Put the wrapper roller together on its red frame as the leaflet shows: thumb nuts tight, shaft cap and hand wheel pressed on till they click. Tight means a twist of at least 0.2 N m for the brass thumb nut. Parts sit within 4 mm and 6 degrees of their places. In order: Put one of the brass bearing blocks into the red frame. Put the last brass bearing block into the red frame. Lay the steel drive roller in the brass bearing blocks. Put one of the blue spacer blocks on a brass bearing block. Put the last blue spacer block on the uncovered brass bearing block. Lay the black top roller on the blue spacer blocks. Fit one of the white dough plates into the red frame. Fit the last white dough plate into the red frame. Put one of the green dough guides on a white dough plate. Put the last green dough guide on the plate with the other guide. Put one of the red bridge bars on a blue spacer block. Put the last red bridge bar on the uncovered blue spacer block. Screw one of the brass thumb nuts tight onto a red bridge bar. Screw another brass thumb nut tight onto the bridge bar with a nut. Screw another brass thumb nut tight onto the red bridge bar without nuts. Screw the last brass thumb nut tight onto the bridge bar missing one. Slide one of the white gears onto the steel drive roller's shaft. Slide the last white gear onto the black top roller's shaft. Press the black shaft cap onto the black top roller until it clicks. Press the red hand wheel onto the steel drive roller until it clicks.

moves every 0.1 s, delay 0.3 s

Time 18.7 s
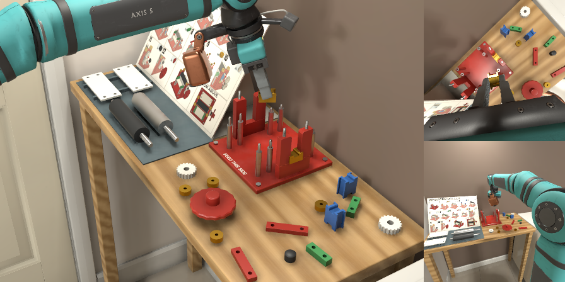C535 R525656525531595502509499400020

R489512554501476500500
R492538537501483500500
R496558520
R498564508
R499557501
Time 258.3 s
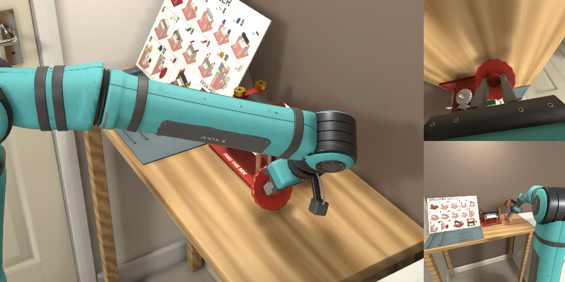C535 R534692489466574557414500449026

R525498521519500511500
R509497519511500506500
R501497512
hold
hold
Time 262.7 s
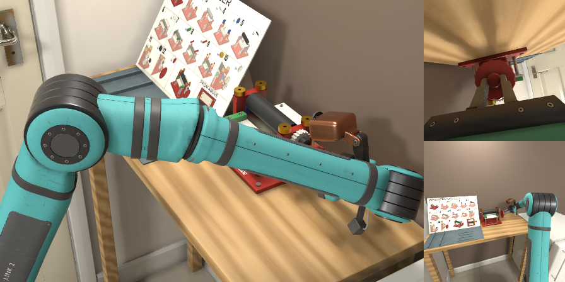C535 R550692503453537580414500449026

R497498504
hold
R497499503
R497499502500500500510
R498499501500500500506
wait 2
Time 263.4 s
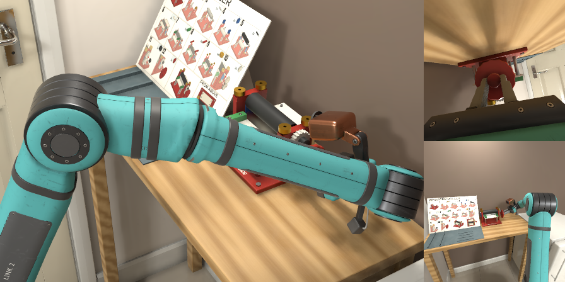C535 R549692504453537580414500449026

hold
hold
R505498490
R510495481500500500515
R513481476
R511464478500500500517
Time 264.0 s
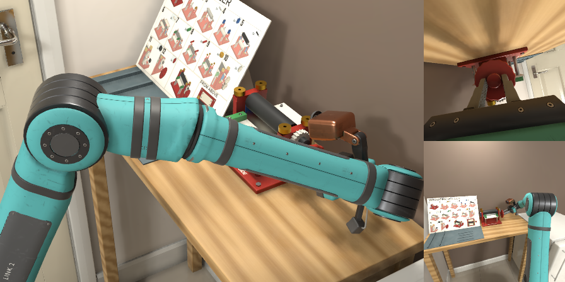C535 R549692504453537580414500449032

R507449485
R503444491500500500507
R501450496
R500461498
R499476499
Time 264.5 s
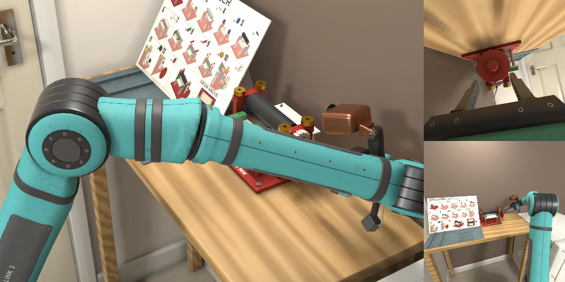C535 R554679496453537580414500449070

hold
hold
hold
hold
hold
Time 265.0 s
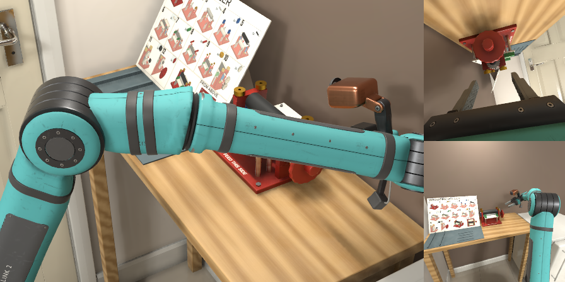C535 R554669495453537580414500449070

hold
hold
hold
hold
hold
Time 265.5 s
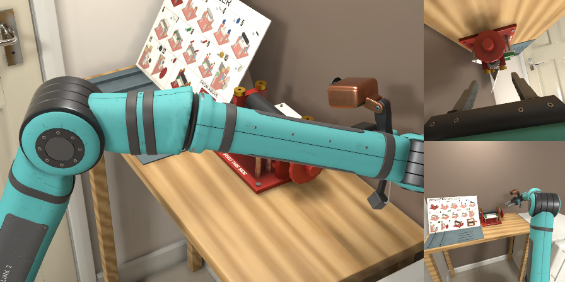C535 R554669495453537580414500449070

hold
hold
hold
hold
hold
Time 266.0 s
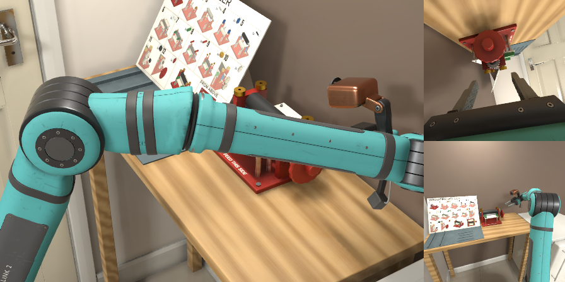C535 R554669495453537580414500449070

done
